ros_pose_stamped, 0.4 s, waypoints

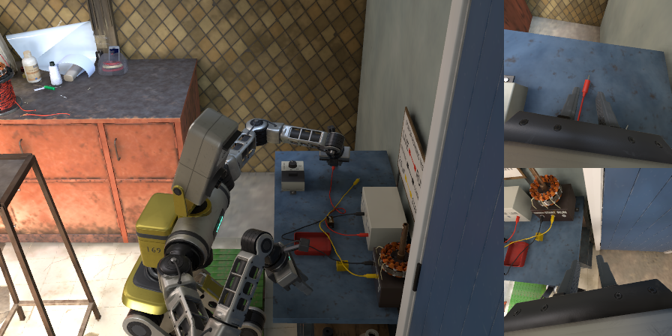R 399 -216 1004, 52 24 -82, 42 -91 0, 31. L 405 604 828, -2 59 -81, 100 4 0, 31. Base. Camera 521 -1236 2090, -19 80 -57, 98 21 -4
right_pose: {position: {x: 0.3993, y: -0.2156, z: 1.0044}, orientation: {x: -0.930, y: -0.206, z: -0.296, w: 0.065}}
right_gripper: {position: 0.0310}
left_pose: {position: {x: 0.4046, y: 0.6041, z: 0.8276}, orientation: {x: -0.660, y: -0.684, z: -0.216, w: 0.224}}
left_gripper: {position: 0.0307}
base: {forward: 0.0000, left: 0.0000, turn_left: 0.000}

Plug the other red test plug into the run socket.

left_pose: {position: {x: 0.4010, y: 0.6276, z: 0.7953}, orientation: {x: -0.683, y: -0.661, z: -0.223, w: 0.218}}
base: {forward: -0.0001, left: 0.0000, turn_left: 0.000}
